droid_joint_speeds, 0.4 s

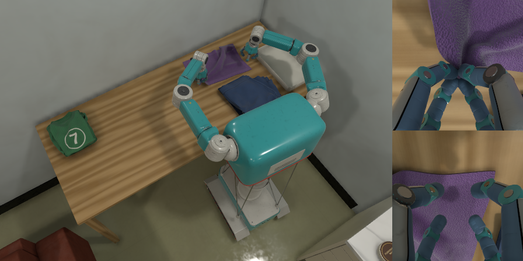R joints 76 49 -60 78 78 -88 -94, 594 -254 869, 17 1 -99, -72 68 -11, 42, tips 0 -28 123, 27 0 123, 0 28 123, -27 0 123. L joints 93 27 -84 61 -84 78 11, 582 84 841, 5 -3 -100, 75 -65 6, 3, tips 0 10 123, 8 0 123, 0 -7 122, -9 0 121. Torso joints 353. Base. Camera -424 627 2351, 42 -22 -88, -46 -89 0

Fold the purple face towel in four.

[0.05, -0.21, -0.06, -0.46, 0.12, -0.16, -0.28, 0.66, 0.000, 0.000, 0.000, 0.000, 0.000, 0.000, 0.000, 0.000, 0.000, 0.000, 0.000, 0.000, 0.00, 0.00, 0.00, 0.00, 0.00, 0.00, 0.00, 1.00, 0.000, 0.000, 0.000, 0.000, 0.000, 0.000, 0.000, 0.000, 0.000, 0.000, 0.000, 0.000, 0.000, 0.000, 0.000, 0.000]
